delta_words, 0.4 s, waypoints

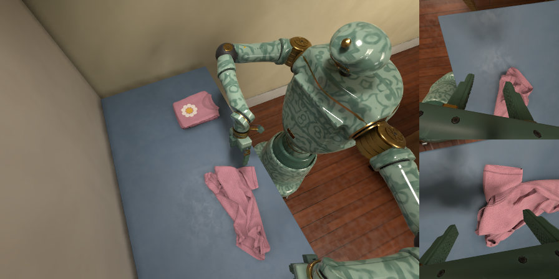R 114 831 356, 0 95 -32, 39 -29 -87, 110. L 287 781 -82, 1 100 0, -100 1 -6, 50. Base. Camera 971, -2 89 46, 100 2 0

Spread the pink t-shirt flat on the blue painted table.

R right 13 down 5 away 25 tipaway 9 cw 8 tipright 4 L right 0 B500500500
